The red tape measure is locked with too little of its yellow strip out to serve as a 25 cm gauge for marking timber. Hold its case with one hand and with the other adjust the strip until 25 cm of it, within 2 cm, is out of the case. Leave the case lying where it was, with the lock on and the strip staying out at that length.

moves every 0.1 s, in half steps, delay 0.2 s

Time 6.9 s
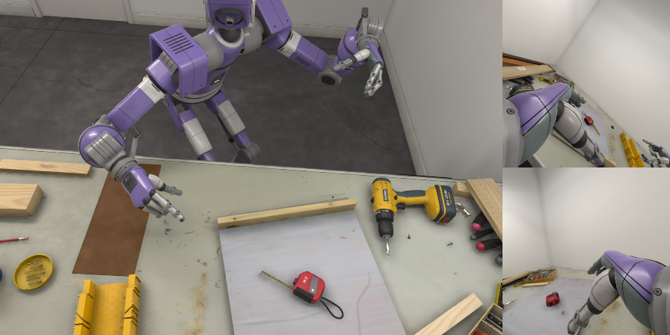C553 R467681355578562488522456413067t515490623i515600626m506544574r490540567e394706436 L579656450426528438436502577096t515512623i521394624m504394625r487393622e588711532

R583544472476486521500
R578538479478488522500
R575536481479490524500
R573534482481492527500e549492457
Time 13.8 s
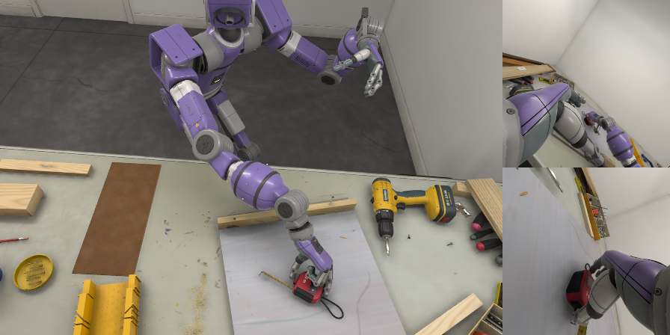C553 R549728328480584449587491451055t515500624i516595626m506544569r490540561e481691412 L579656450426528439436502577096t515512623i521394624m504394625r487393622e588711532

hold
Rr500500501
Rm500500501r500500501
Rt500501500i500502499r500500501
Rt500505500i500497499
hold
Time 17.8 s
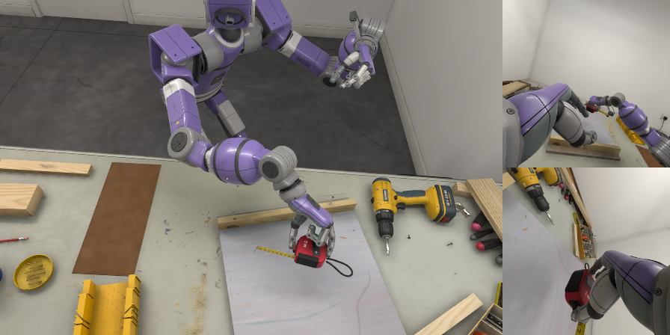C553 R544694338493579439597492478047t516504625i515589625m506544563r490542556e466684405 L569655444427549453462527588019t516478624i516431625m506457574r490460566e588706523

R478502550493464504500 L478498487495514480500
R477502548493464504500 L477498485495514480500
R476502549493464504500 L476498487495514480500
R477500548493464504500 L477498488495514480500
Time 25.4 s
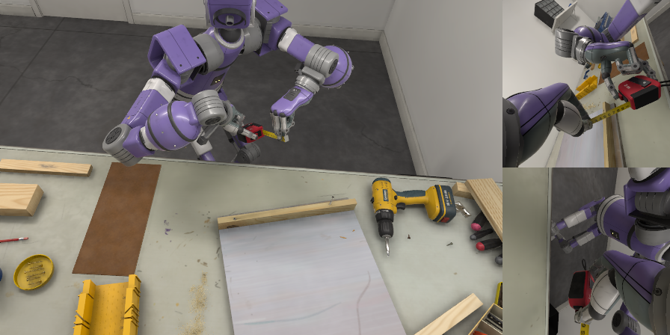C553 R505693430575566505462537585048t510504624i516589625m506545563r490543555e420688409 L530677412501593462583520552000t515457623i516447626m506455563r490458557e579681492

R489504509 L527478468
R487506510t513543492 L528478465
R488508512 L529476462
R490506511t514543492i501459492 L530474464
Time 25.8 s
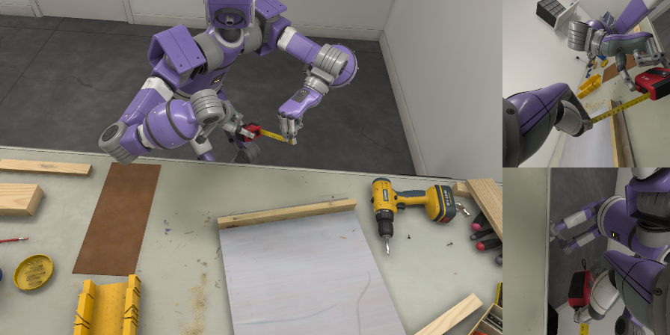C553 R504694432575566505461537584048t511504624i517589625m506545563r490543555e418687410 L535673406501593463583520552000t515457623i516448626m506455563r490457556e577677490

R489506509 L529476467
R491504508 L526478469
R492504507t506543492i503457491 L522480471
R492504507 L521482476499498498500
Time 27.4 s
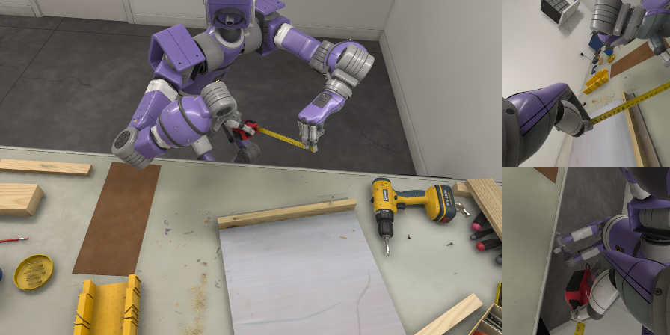C553 R503696437569572512445541572047t515504624i513589625m506545563r490543555e427689407 L544665393502593463582520553000t515458624i517449625m506455562r490457555e568664482

R500498500
Rt497542492
Lt502481492i504522490
Lt500493498i501508497
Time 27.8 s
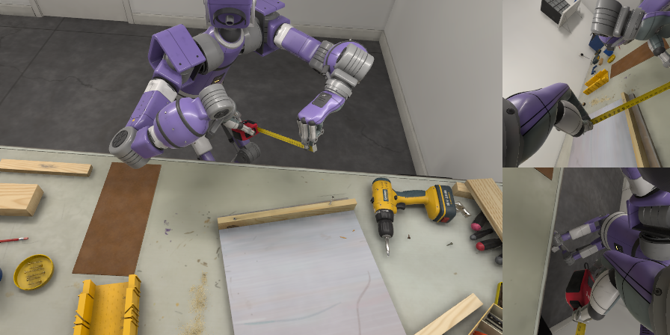C553 R503696436569571512446540574047t513504624i515589625m506545563r490543555e425689408 L544665393502593462582520553000t516458624i517449625m506455562r490457555e568664482

Lt500501500i500499500
Rt495542491 Lt500501500
Lt500501500i500498500
Lt500501500i500498500
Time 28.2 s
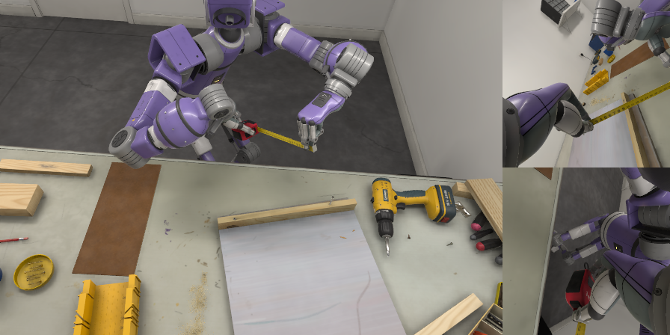C553 R503696436569571512446539575047t513504624i516589625m506545563r490543555e425689408 L544665393502593462582520553000t515461624i516448626m506455562r490457555e568664482

Lt500505500i499493500m500500502r500501502
Lt500512499i498488500r500501505
Lt500518499i499484500m500501507r500503506
Lt500517498m500501504r500502506
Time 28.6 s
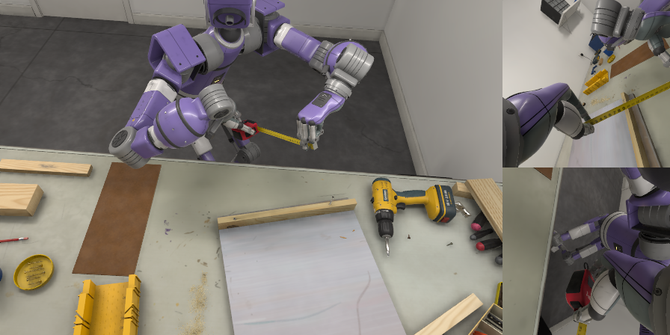C553 R503696436569571512446539575047t512504624i516589625m506545563r490543555e425689408 L544665393502593462582520553002t515466625i516443625m506455564r490458557e568664482

Lt500513499i500493500m500501507r500501505
Lt499507499m500500505r500500504
Rt504542493 L500498500m500500505
L500488504t499499500
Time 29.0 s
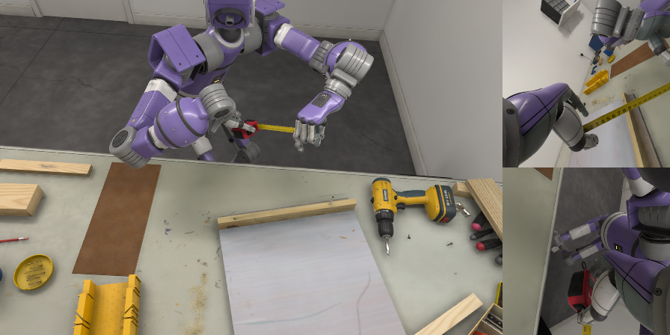C553 R503696436569571512446540574047t505505623i517589625m506545563r490543555e425689408 L544665393502593462582520553028t516486623i515429626m506457571r490460564e568664482

Rt506542493 L501476509t499497501
L499462514t498496501
L500454519t498495501
Rt508542493 L498452520t498495500
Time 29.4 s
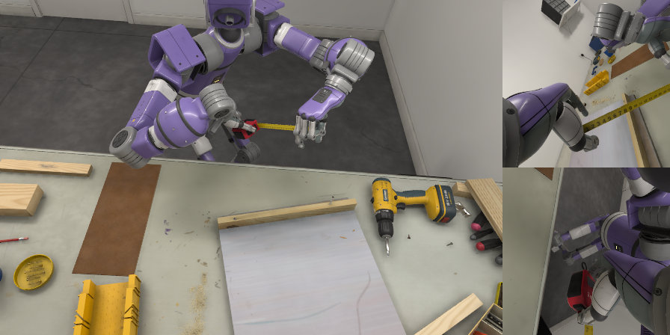C553 R503696436569571512446540574047t505505623i518589626m506545563r490543555e425689408 L544661394502593462582520553028t516486624i515429626m506457574r490460566e568663483

R500502500 L499454517t498495500
R503502493501504502500 L499462514t497495500
R505502485503510501500 L500470512t497495500
R511500475504516500500t508542493i501458491 L500484507t500497500
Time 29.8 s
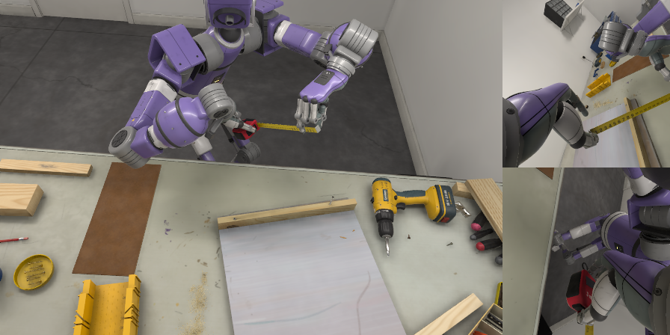C553 R503696436570571512447540574047t506504623i518589626m506545563r490543555e425689408 L544651398502593462582520553024t515481624i515429626m506457574r490460566e568657484

R516498465505524497500
R521498457507530496500e480494505 Lt501500500
R521498453507534496500
R523498452509536495500t508543493 L500500500
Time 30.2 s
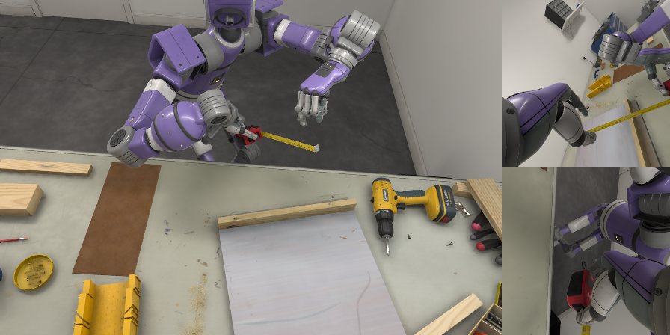C553 R506696430572570504459538583047t507504624i518589626m506545563r490543555e423689408 L544648400502593462582520553020t514478624i515429626m506457574r490460566e567654484

R525498448509538495500
R525498448508538493500
R524500451506536494500
R524500451507536496500
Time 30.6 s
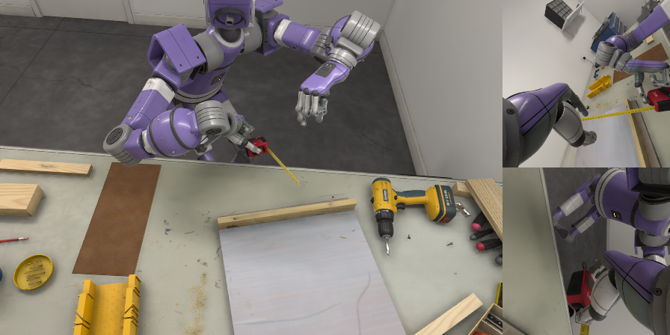C553 R511696418573567488484533593047t509504624i517589626m506545563r490543555e421689409 L544648400502593462582520553020t515478624i515429626m506457574r490460566e567654484

R526498450509538495500
R524498451508538493500
R526498450508538493500
R526498450509536495500
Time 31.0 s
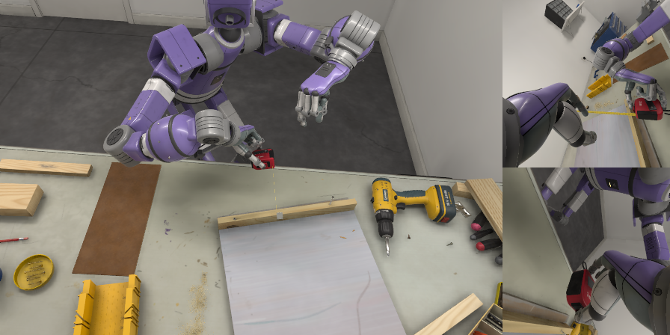C553 R517696407570566473512527596047t510504624i517589626m506545563r490543555e421689409 L544648400502593462582520553020t515478624i515429626m506457574r490460566e567654484

R526496450507536496500
R526496450506536494500
R528498449508538493500e511498496
R526498450509536495500
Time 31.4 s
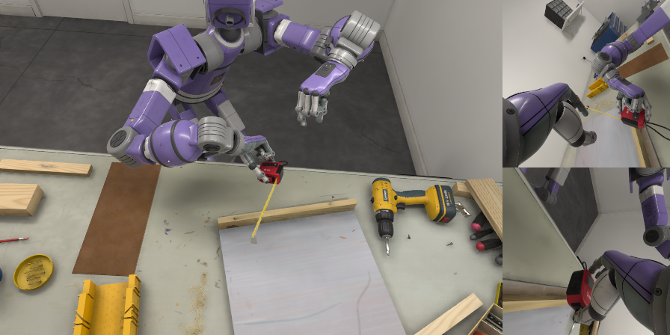C553 R522696395562566458539521590047t510504624i517589626m506545563r490543555e423690409 L544648400502593462582520553020t515478624i515429626m506457574r490460566e567654484

R527498447507538496500
R526498450506536494500
R527496451508536493500t507543492
R528496449509538495500
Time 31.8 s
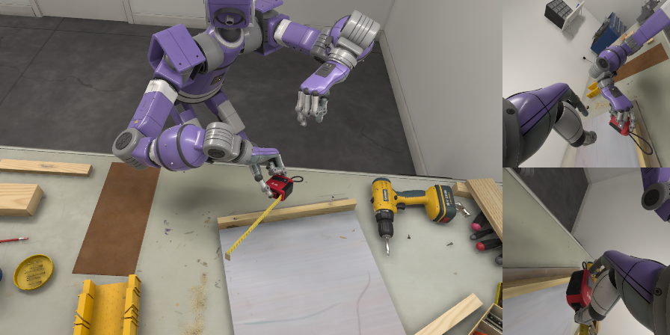C553 R528696383551567446563514577047t510504624i517589626m506545563r490543555e427690407 L544648400502593462582520553020t515478624i515429626m506457574r490460566e567654484

R528498449507538496500
R528498449506536494500
R528498449506536494500
R529496448508538493500
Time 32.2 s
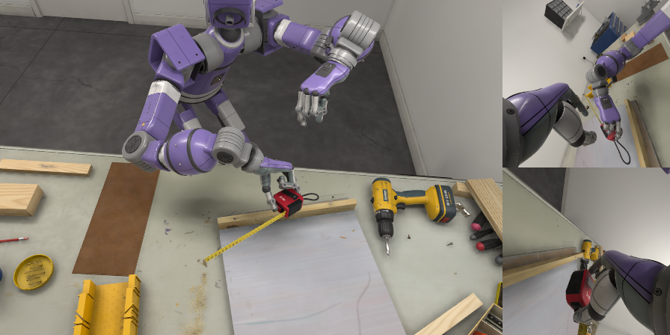C553 R533696371537569438582507557048t512504624i517588625m506545563r490543555e434691406 L544648400502593462582520553020t515478624i515429626m506457574r490460566e567654484

R529496450509536495500
R528496449507536496500
R528496449507536496500
R529496448506538494500
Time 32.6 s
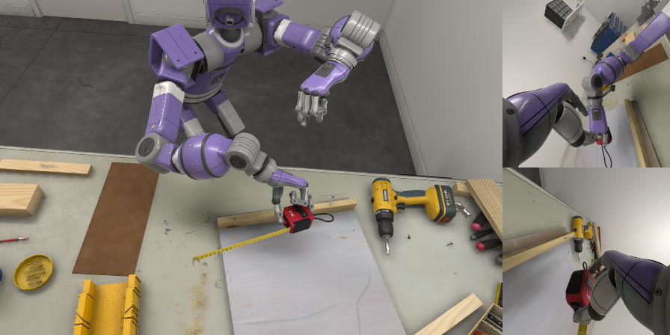C553 R539695359523572435594500533048t512504624i517588625m506545563r490543555e443691405 L544648400502593462582520553020t515478624i515429626m506457574r490460566e567654484

R528496446506538494500t504543492
R528496446507538496500
R528496446507536496500
R529496448506536494500
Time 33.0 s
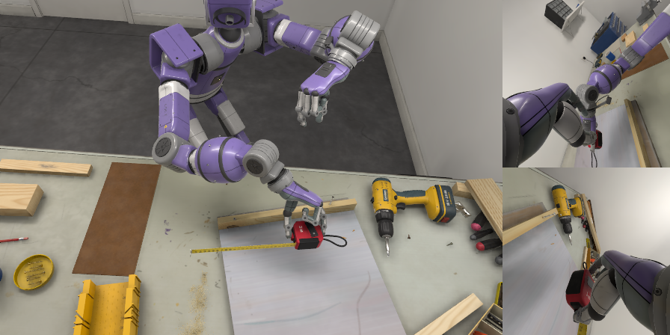C553 R544695347507576435600495505048t512504624i517588625m506545563r490543555e455689404 L544648400502593462582520553020t515478624i515429626m506457574r490460566e567654484

R528496446506538494500
R530496445507538496500
R529498448507536496500
R520506460505528497500t503543492
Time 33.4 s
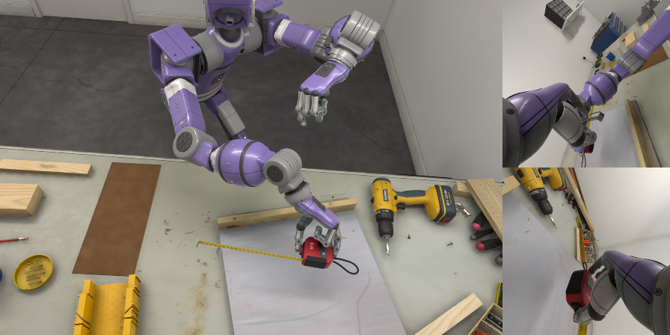C553 R550695335492580440597492477048t512504624i517588625m506545563r490543555e470684406 L544648400502593462582520553020t515478624i515429626m506457574r490460566e567654484

R513516471502520496500
R511522475502518496500
R507528480502516499500
R499554491502512499500
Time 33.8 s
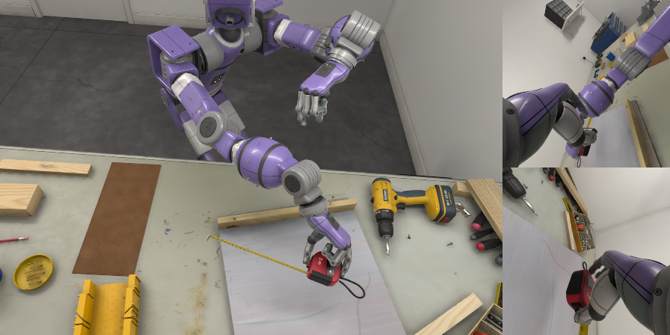C553 R553698327483583446590491458047t510504624i517589625m506545563r490543555e486674412 L544648400502593462582520553020t515478624i515429626m506457574r490460566e567654484

R490584499500508500500
R482596501500504500500
R484586507 L499500498
R488568512
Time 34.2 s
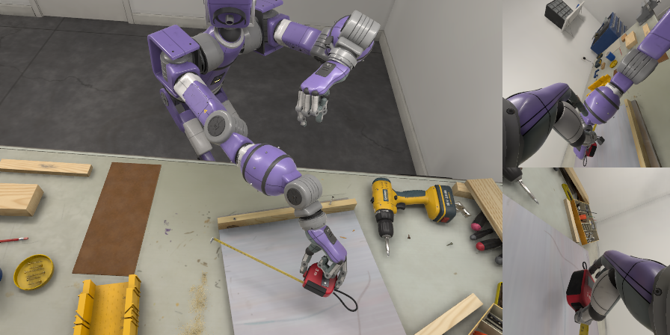C553 R552712325479583449586491450047t510504624i517589625m506545563r490543555e491676414 L544648400502593462582520553020t515478624i515429626m506457574r490460566e567654484

R491554508
R495540503
R497526502
R499512503
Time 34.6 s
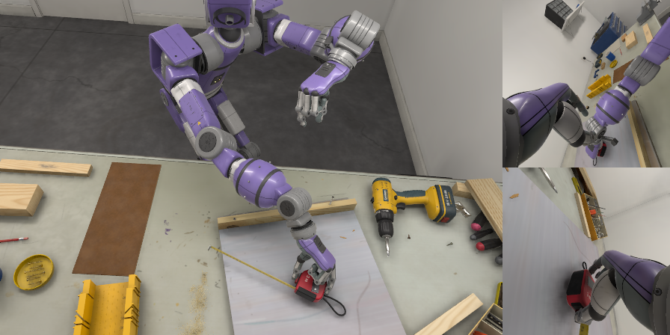C553 R549726327479583449586491450047t510504624i517589625m506545563r490543555e483689412 L544648400502593462582520553020t515478624i515429626m506457574r490460566e567654484

hold
hold
hold
R500502500500502500500t503522499i501478498
Rt500501500i501500500
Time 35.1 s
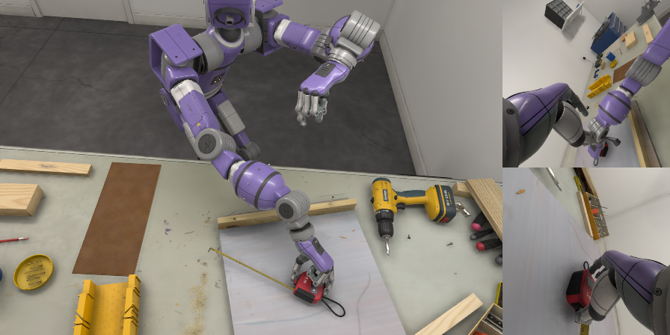C553 R549728327479583449586491450047t510504624i517589625m506545563r490543555e483691412 L544648400502593462582520553020t515478624i515429626m506457574r490460566e567654484

Rt500499500i500501500
Rt500499500i500501500
Rt500499500i500501500
Rt500498500i500502500
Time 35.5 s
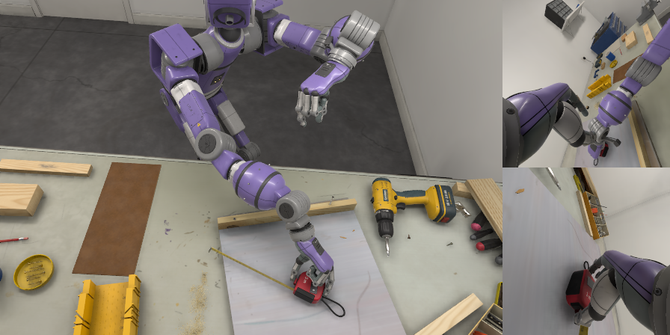C553 R549728327479583449586491449051t510501624i517591625m506545563r490543555e483691412 L544648400502593462582520553020t515478624i515429626m506457574r490460566e567654484

Rt502492500i499508500m500499504r500498504
Rt504489500i499513499m500498507r500497506
Rt504490499i499513497m500498507r500498508
Rt503496500i499505499m500500506
Ri499499500m500501504r500500504
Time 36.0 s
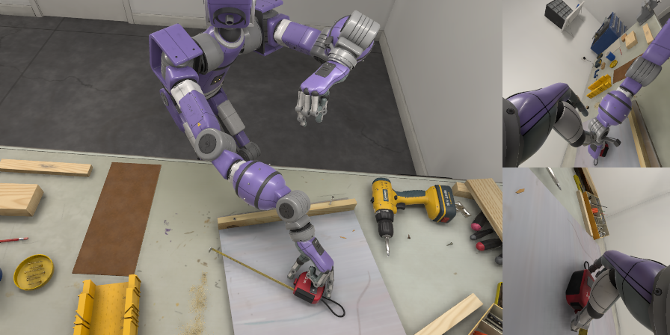C553 R549728327479583449586491449067t513491624i516603625m506543568r490541560e483691413 L544648400502593462582520553020t515478624i515429626m506457574r490460566e567654484

Rm500501503
hold
Rr500500501
hold
hold
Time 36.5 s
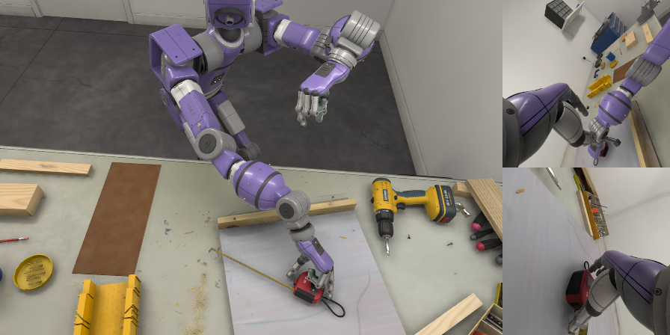C553 R549728327479583449586491449069t515489623i515604624m506544574r490540566e483691413 L544648400502593462582520553020t515478624i515429626m506457574r490460566e567654484

R500494504
R503482510
R507468519
R512452528
R512438532e488482488
R514426531
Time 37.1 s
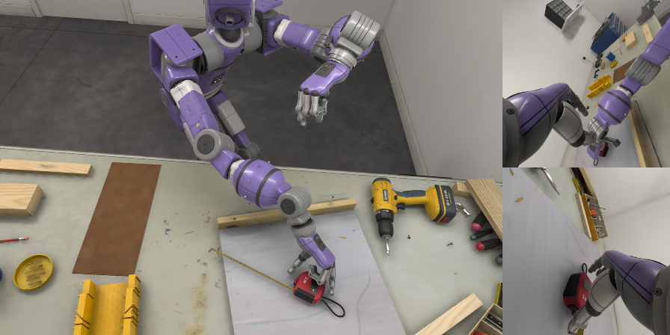C553 R550725329479583449586491449069t515489623i515604624m506544574r490540566e482691412 L544648400502593462582520553020t515478624i515429626m506457574r490460566e567654484

R512422528
R511430526
R508440521
R507452516
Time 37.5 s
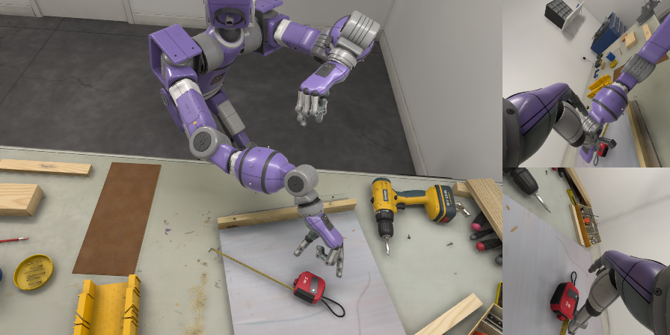C553 R553710336479583449586491449069t515489623i515604624m506544574r490540566e480687410 L544648400502593462582520553020t515478624i515429626m506457574r490460566e567654484

R503470510
R502486503
hold
hold
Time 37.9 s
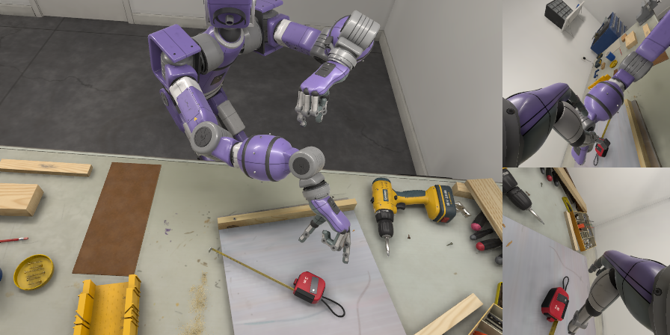C553 R554699340479583449586491449069t515489623i515604624m506544574r490540566e481682410 L544648400502593462582520553020t515478624i515429626m506457574r490460566e567654484

R500500500
hold
hold
hold
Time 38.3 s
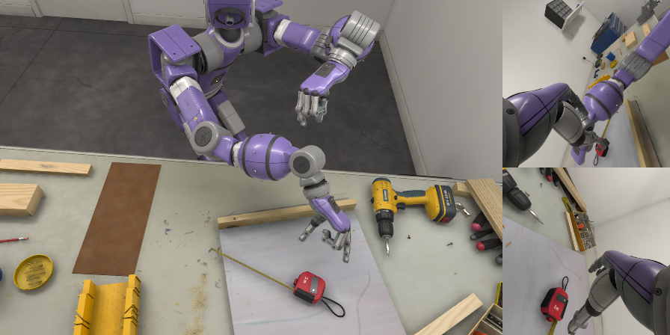C553 R554699340479583449586491449069t515489623i515604624m506544574r490540566e482682410 L544648400502593462582520553020t515478624i515429626m506457574r490460566e567654484

hold
hold
hold
hold
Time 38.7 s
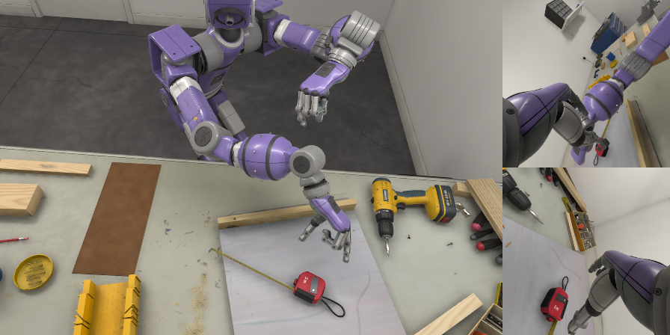C553 R554699340479583449586491449069t515489623i515604624m506544574r490540566e482682410 L544648400502593462582520553020t515478624i515429626m506457574r490460566e567654484

hold
hold
hold
hold
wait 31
done
